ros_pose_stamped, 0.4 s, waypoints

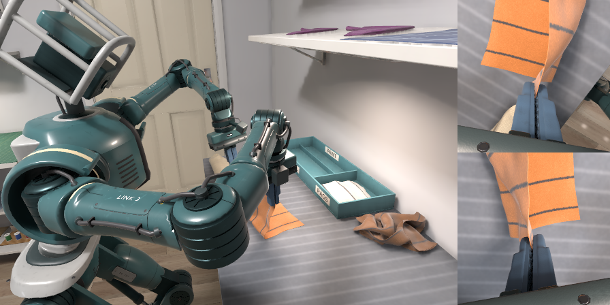R 467 -106 105, 8 16 -98, 95 30 12, 2. L 404 111 104, 15 -9 -98, -94 -31 -12, 2. Base. Camera 303 -709 498, 10 92 -39, 99 -13 -7
right_pose: {position: {x: 0.4671, y: -0.1065, z: 0.1052}, orientation: {x: -0.584, y: -0.807, z: -0.088, w: 0.017}}
right_gripper: {position: 0.0018}
left_pose: {position: {x: 0.4039, y: 0.1112, z: 0.1042}, orientation: {x: -0.804, y: 0.589, z: -0.088, w: 0.008}}
left_gripper: {position: 0.0017}
base: {forward: 0.0000, left: 0.0000, turn_left: 0.000}

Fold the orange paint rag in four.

right_pose: {position: {x: 0.4833, y: -0.0986, z: 0.0902}, orientation: {x: -0.588, y: -0.806, z: -0.037, w: 0.058}}
right_gripper: {position: 0.0000}
left_pose: {position: {x: 0.4250, y: 0.1184, z: 0.0892}, orientation: {x: -0.807, y: 0.587, z: -0.052, w: -0.041}}
left_gripper: {position: 0.0000}
base: {forward: 0.0000, left: 0.0001, turn_left: 0.000}
